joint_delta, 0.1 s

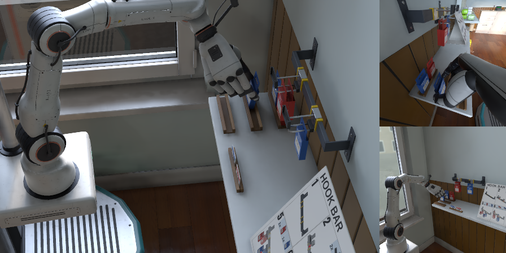R joints -20 10 96 -75 83 119, 687 24 893, 57 -4 -82, -8 -100 0, 39, tips 22 25 177, 22 108 178, 9 62 106, -14 57 94, -30 55 85. Torso joints 240. Base. Camera 275 -1226 2085, 12 68 -72, 98 -19 -1

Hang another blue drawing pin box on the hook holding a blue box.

R501503499500498501499t500500500i500499500m500500500r500500500l500500500 B500500500
